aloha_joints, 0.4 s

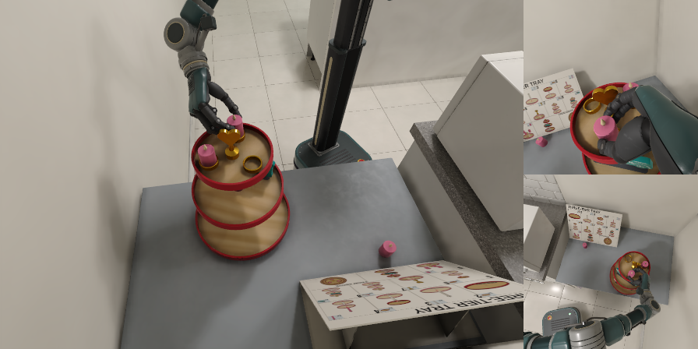R joints 1 116 -83 68 -117 -58 -59, 285 -720 1120, 58 48 -66, 62 -78 -2, 30, tips 14 24 124, 24 69 125, 6 69 125, -10 43 55, -22 42 51. Torso joints 804. Base. Camera 740 -886 1579, -51 27 -81, 50 87 -3
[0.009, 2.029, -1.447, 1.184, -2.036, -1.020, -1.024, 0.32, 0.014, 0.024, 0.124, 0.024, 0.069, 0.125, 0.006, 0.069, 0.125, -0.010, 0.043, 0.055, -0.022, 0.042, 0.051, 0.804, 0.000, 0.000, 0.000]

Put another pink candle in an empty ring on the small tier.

[0.012, 2.006, -1.449, 1.174, -2.031, -1.015, -1.040, 0.16, 0.016, 0.035, 0.122, 0.023, 0.064, 0.124, 0.006, 0.063, 0.123, -0.010, 0.044, 0.055, -0.021, 0.042, 0.051, 0.804, 0.000, 0.000, 0.000]
